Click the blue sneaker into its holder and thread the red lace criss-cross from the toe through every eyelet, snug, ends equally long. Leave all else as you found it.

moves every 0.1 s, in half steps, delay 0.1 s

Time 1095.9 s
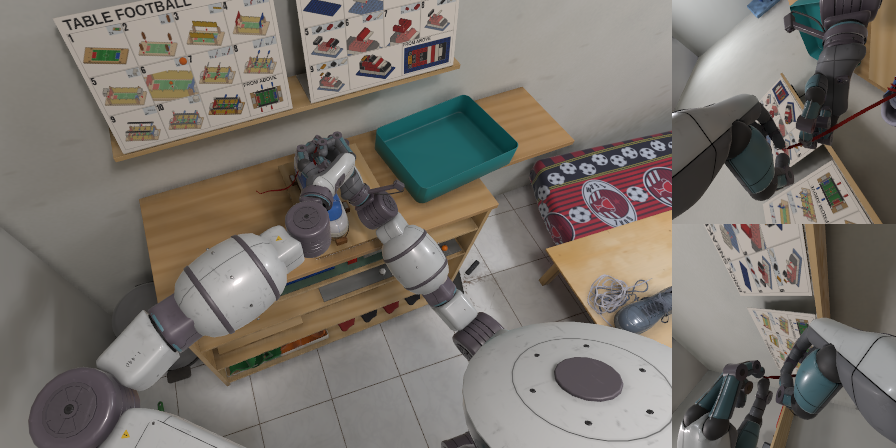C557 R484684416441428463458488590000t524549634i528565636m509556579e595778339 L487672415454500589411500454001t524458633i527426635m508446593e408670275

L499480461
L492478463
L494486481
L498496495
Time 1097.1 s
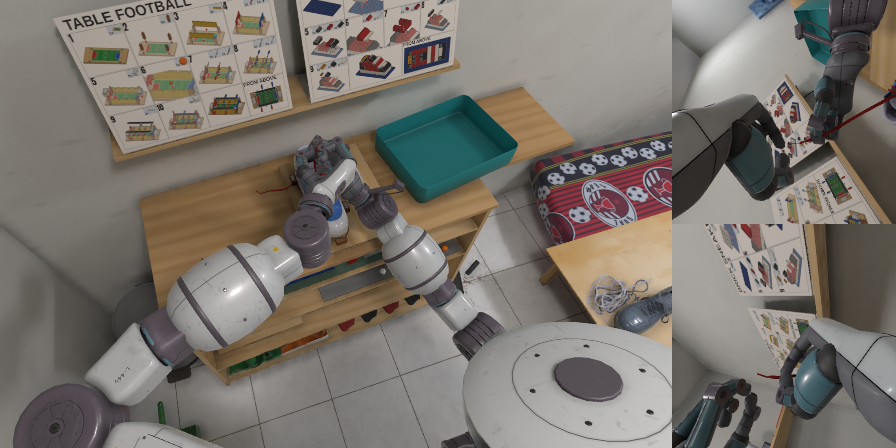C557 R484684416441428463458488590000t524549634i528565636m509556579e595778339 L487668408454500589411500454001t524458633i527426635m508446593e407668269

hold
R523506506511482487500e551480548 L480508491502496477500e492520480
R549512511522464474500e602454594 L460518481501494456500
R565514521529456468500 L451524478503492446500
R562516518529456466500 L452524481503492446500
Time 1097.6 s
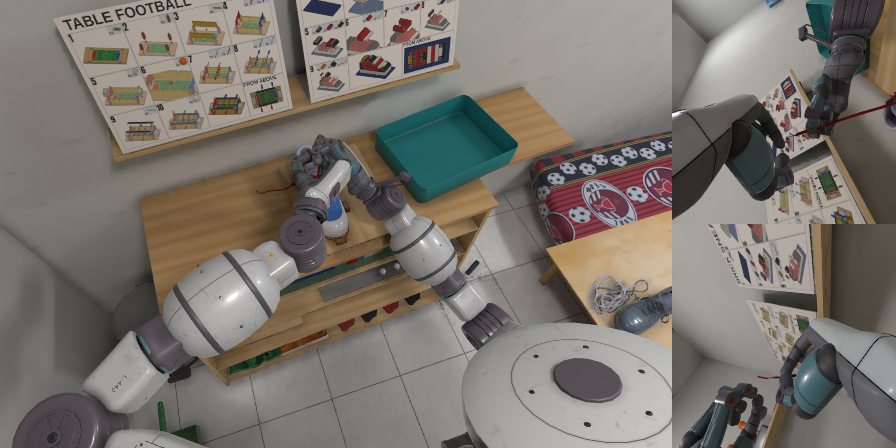C557 R488685417441436451446486583000t524549634i528565636m509556579e605774348 L483670406453507588413514452001t524458633i527426635m508446593e405672266

R555516520529456466500 L453526483503492446500
R549518522528458463500 L456526486503492446500
R546522527529476461500 L461530490503492446500e499544472
R541524528529496460500 L467532497502492448500e498540476
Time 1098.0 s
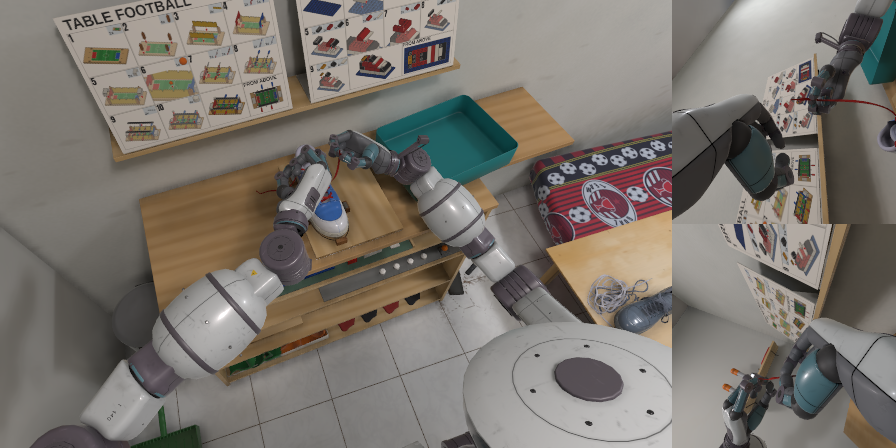C557 R500690419449462423420488559000t524549634i528565636m509556579e621757368 L474676403454525585428546448001t524458633i527426635m508446593e403684257

R537526528531516460500 L474536501502492448500e501542485
R530526530534528459500 L477538505502490448500
R523530532534532459500 L480540510504490448500
R516530531532534458500e590426522 L483542513504492446500
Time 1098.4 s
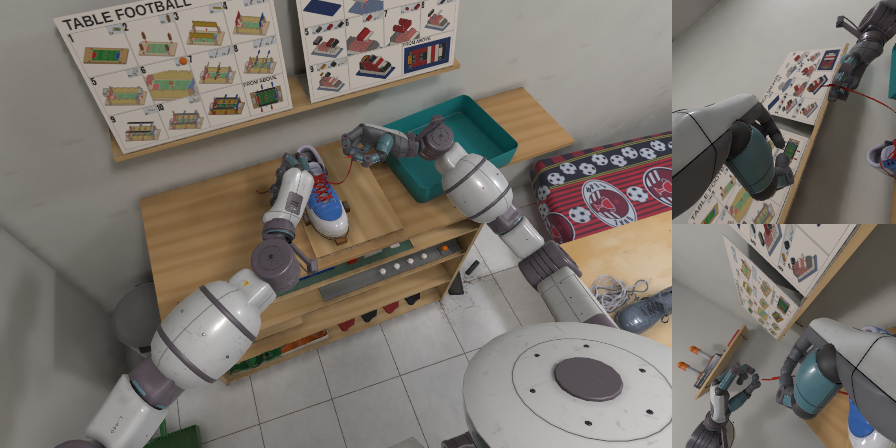C557 R507697425437495423423498564000t524549634i528565636m509556579e638743376 L468684402463541583455570445001t524458633i527426635m508446593e404693253

R514534533532534458500e582422521 L484546515502492446500
R511532534533534461500e572420519 L488542517502492448500
R509536535533532461500e553424519 L491544518502492448500
R506538536536530460500e536430517 L493542521501492449500
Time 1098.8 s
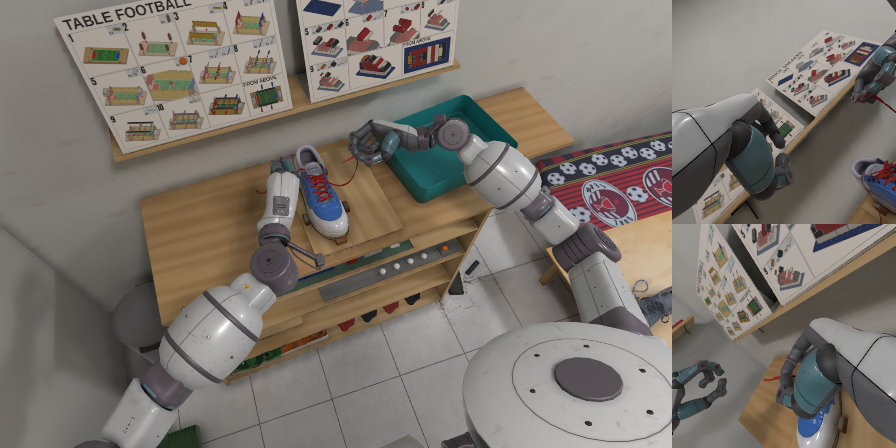C557 R509706433424531443440502580000t524549634i528565636m509556579e654728380 L465693405477553582488582444001t524458633i527426635m508446593e406703254

R501540539538528460500 L494542523502492454500
R496540541539526461500 L499542525503492456500
R493544544540526459500 L503544527502492458500e519546524
R491544543540526459500 L504542529500492458500
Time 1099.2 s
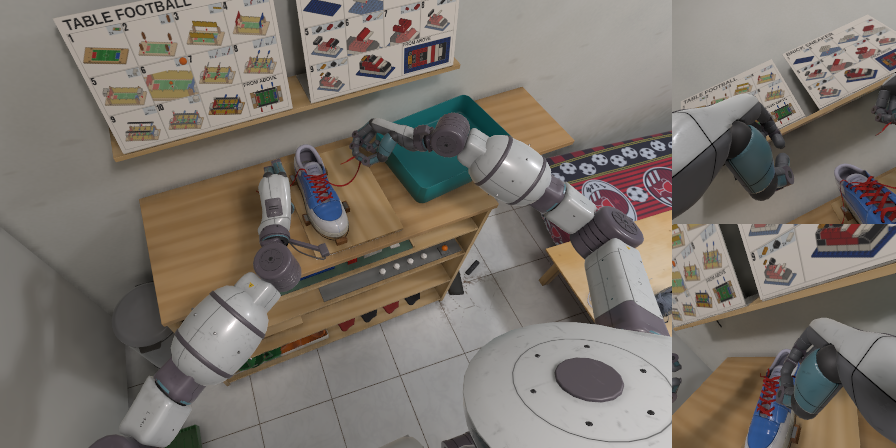C557 R510715442429564470457494590000t524549634i528565636m509556579e659716384 L465702410492557582520581445001t524458633i527426635m508446593e409713257

R488544538539524461500 L508540531500494458500
R484542533536520464500 L507540532502494458500
R479538522527514472500 L509542533502494460500
R473532510520510480500 L508540531501494462500e527544527
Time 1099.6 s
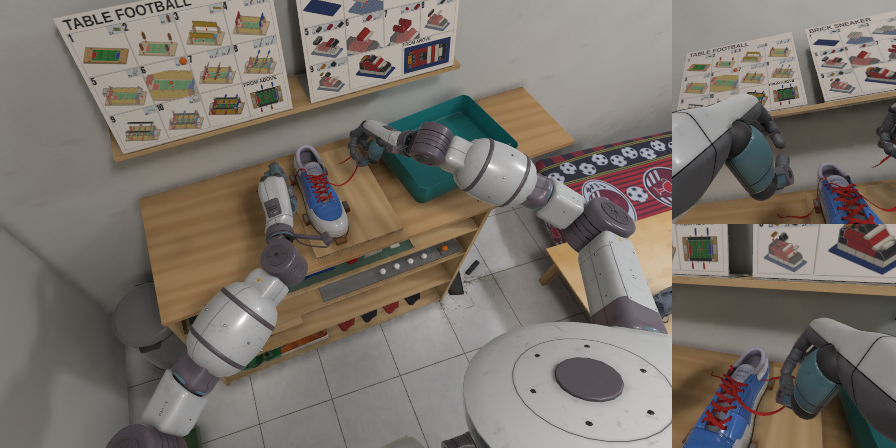C557 R509725452447585501468479592000t524549634i528565636m509556579e652713387 L467711417507557582547571447001t524458633i527426635m508446593e414723263

R471530503515506482500 L507524517501496475500
R474528497514504486500 L502508505
R482516498510504491500
hold
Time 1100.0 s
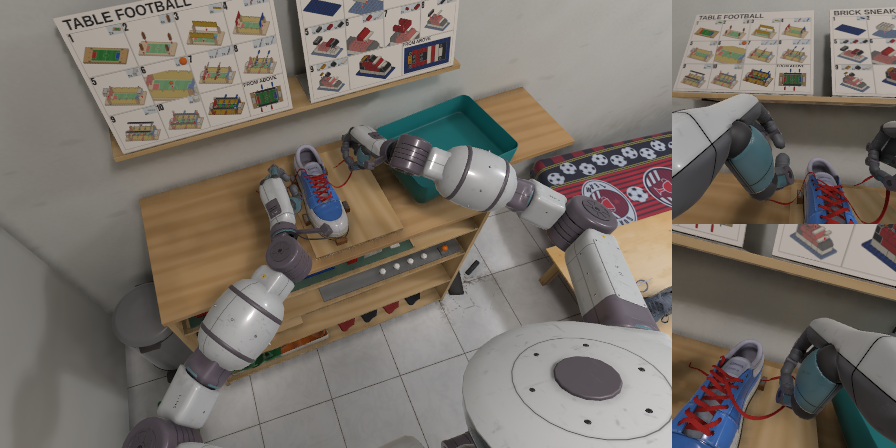C557 R505731454459590514469471591000t524549634i528565636m509556579e644714389 L468716421515555582561560449001t524458633i527426635m508446593e417729266

R500500500
hold
hold
hold
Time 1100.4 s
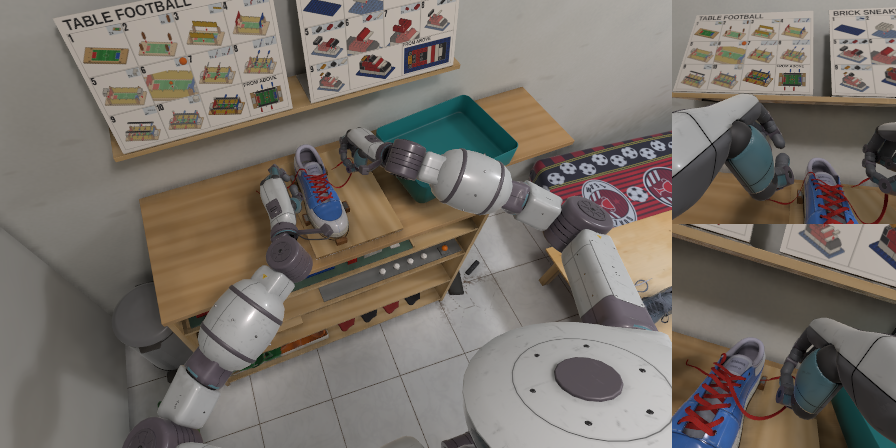C557 R504733454460590516470470591000t524549634i528565636m509556579e642715389 L468716421515555582561561449001t524458633i527426635m508446593e417729266

hold
R500502500492502512500e510506495
R499506497484506526500
R501508498480508533500
R499508496480506531500
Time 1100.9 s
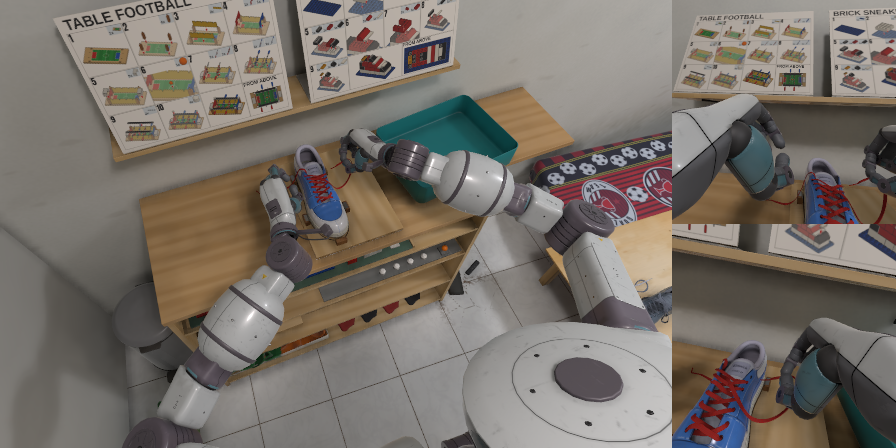C557 R503733453451586511475474593000t524549634i528565636m509556579e644717388 L468716421515555582560561449001t524458633i527426635m508446593e417729266

R499504497487504523500
R495504496493504513500
R492502497
R492502499e497496503
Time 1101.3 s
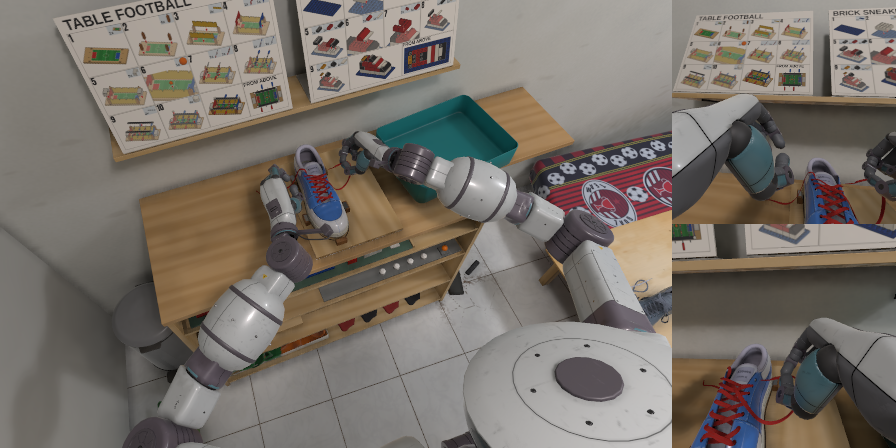C557 R502734452439579506482479596000t524549634i528565636m509556579e646723385 L468716421515555582560561448001t524458633i527426635m508446593e417729266

R496502501
hold
hold
hold
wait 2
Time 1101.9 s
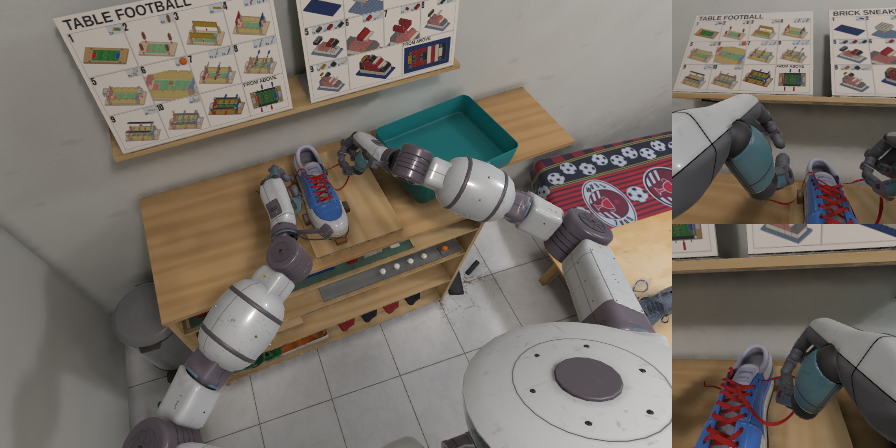C557 R501734452439579506482479596000t524549634i528565636m509556579e645723385 L468716421515555582560561449001t524458633i527426635m508446593e417729266

R499500497
R497498497
R497496497
R497496497
R495500496
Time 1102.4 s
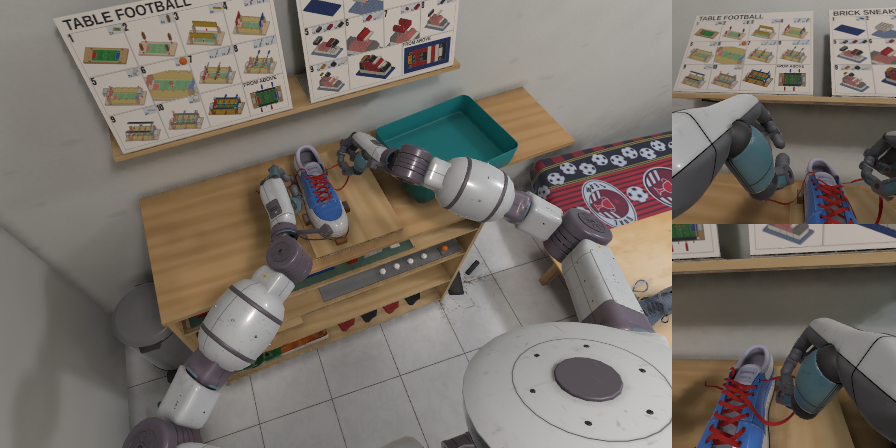C557 R501733452439579506482479596000t524549634i528565636m509556579e645723385 L468716421515555582560561449001t524458633i527426635m508446593e417729266

R494502498
R494502500
R494502500
R492502497
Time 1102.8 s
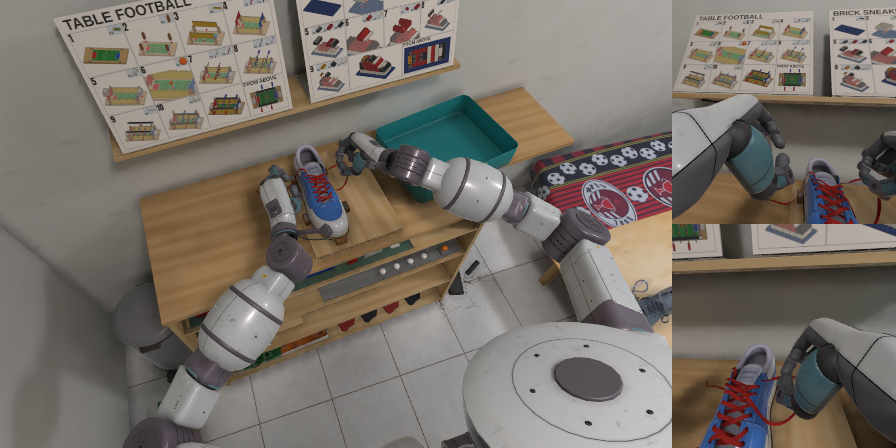C557 R500734451439579506482479596000t524549634i528565636m509556579e644723386 L468716421515555582560561449001t524458633i527426635m508446593e417729266

R491504497
R491504497
R492502499
hold
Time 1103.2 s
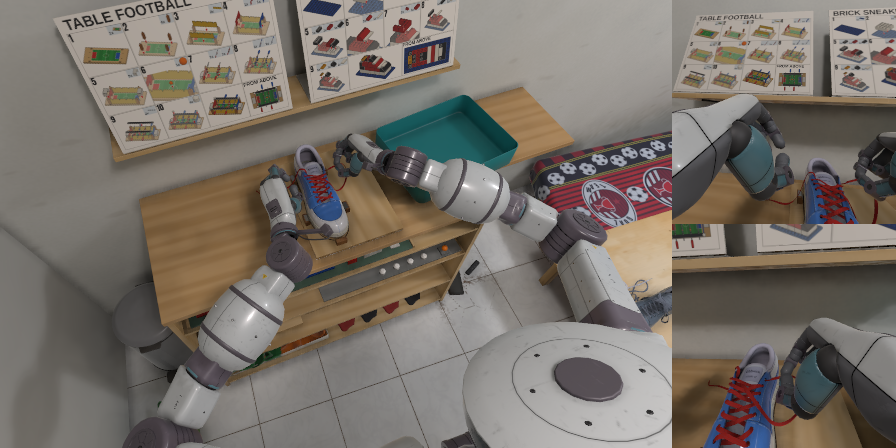C557 R498734451439579506482479596000t524549634i528565636m509556579e643724386 L468716421515555582560561449001t524458633i527426635m508446593e417729266

hold
hold
R500506500495500515500
R500514500489498530500
R499520502485498535500
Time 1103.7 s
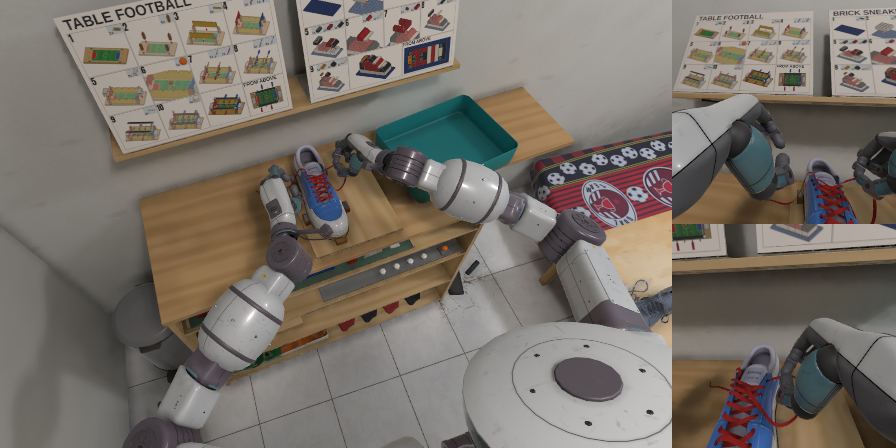C557 R497734451436577505483479596000t524549634i528565636m509556579e643725385 L468716421515555582560561449001t524458633i527426635m508446593e417729266

R497516503485496535500e517538476
R493514502489496532500e511532481
R494512500490498528500
R491510497492498523500
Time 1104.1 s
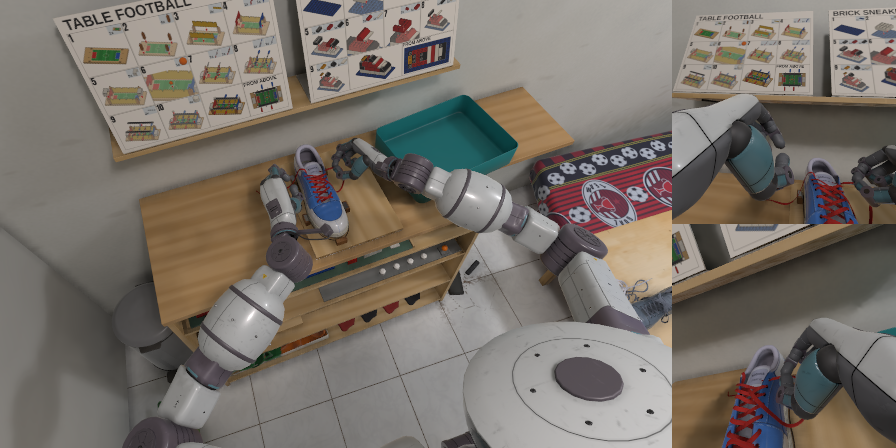C557 R496737451420560497485485598000t524549634i528565636m509556579e646733380 L468716421515555582560561448001t524458633i527426635m508446593e417729266

R488508498493498519500
R488506498495500513500
R488504498497500509500
R488504498497500508500
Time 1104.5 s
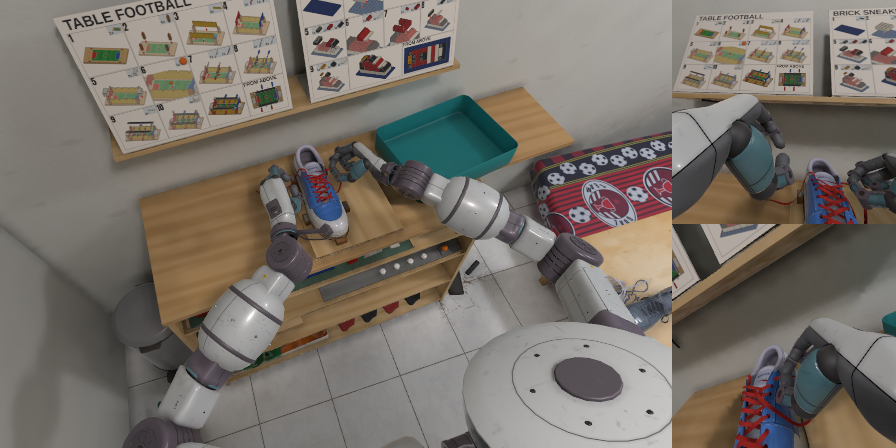C557 R493738450413548493486488598000t524549634i528565636m509556579e645739377 L468716421515555582560561448001t524458633i527426635m508446593e417729266

R490504499498500506500
R492502497
hold
R500500500
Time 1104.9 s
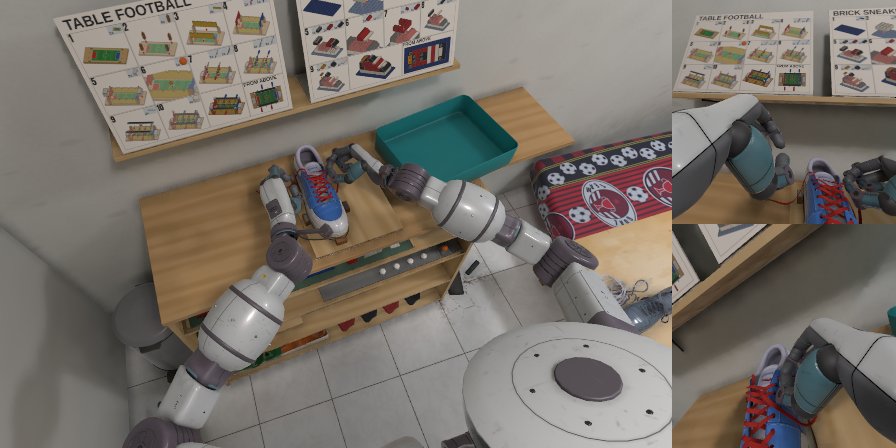C557 R491739450411544492486489598000t524549634i528565636m509556579e643741376 L468716421515555582560561448001t524458633i527426635m508446593e417729266

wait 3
Rt501506496i501495496m500499503
Rt500498498i500503498m500498509
Rt500493499i499509499m500499509
Rt500492500i499510500m499500508
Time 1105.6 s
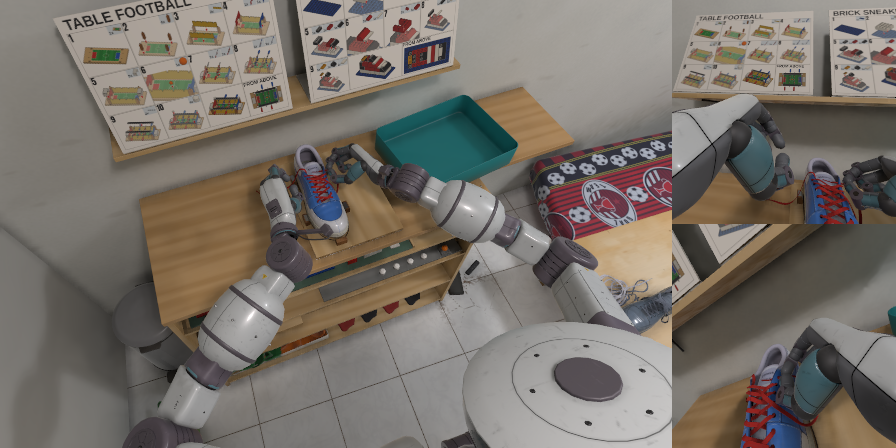C557 R491739450411544492486489598000t524548632i528566634m509554585e643741376 L468716421515555582560561449001t524458633i527426635m508446593e417729266

Ri499508501m499500507
Rm500500503
Ri500501500m500500502
Rt500500501i500499500m500500501
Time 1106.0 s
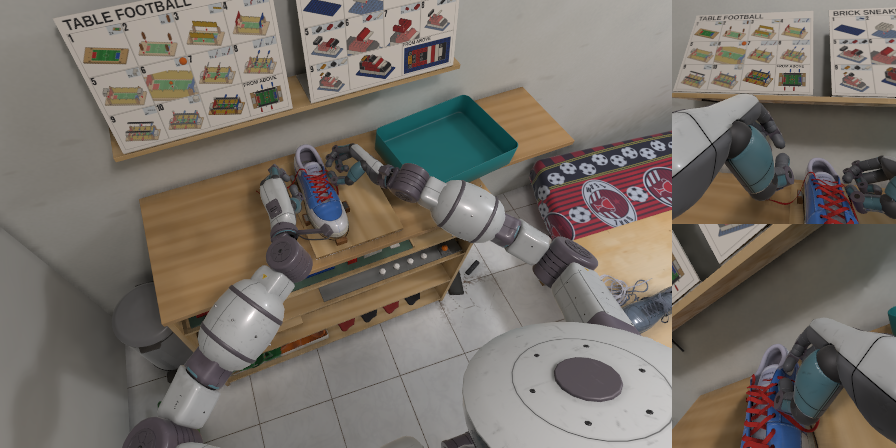C557 R491739450411544492486489598004t524541633i527576635m508554592e643741376 L468716421515555582560561449001t524458633i527426635m508446593e417729266

Rt500501500i500499500
hold
hold
hold
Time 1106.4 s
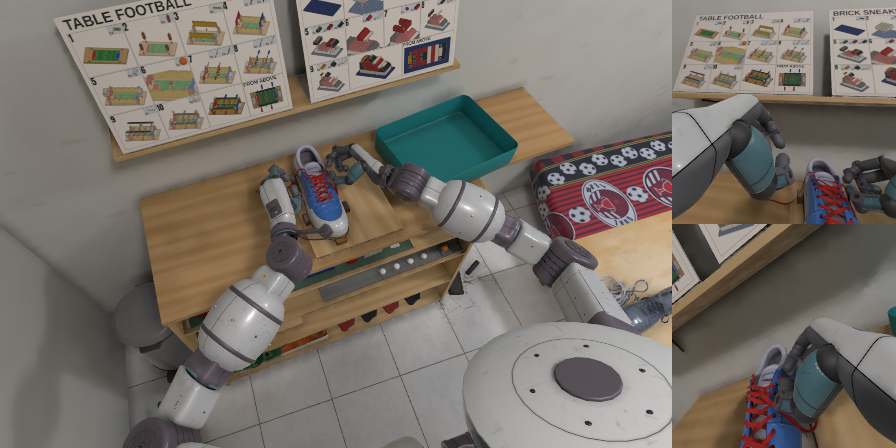C557 R491739450411544492486489598003t524541633i527575635m508554593e643741376 L468716421515555582560561449001t524458633i527426635m508446593e417729266

hold
R502498501
R508490501
R515480501t500501500i500499500
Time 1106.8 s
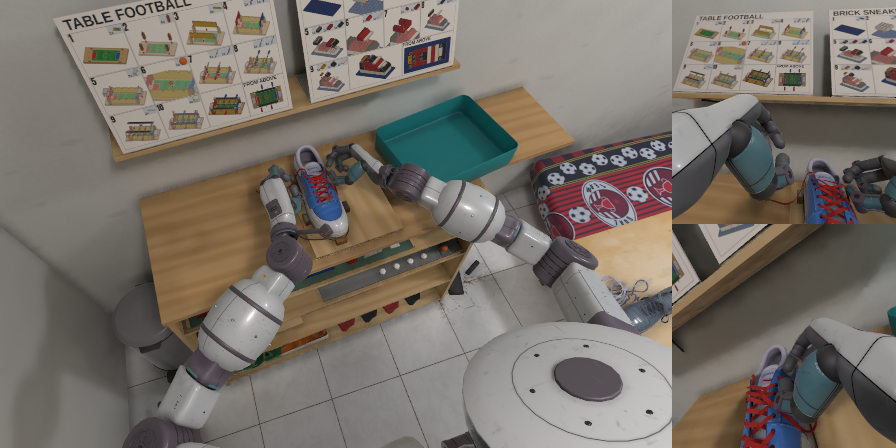C557 R491739450411545492486489598003t524542633i527575635m508554593e643741376 L468716421515555582560561449001t524458633i527426635m508446593e417729266

R511476500501498485500t500502499i500498499m500500499
R502478501503494469500t500501500i500499500m500501500
R495480502504492459500m500501500e491410550
R493484502505490455500m500500501e481408548
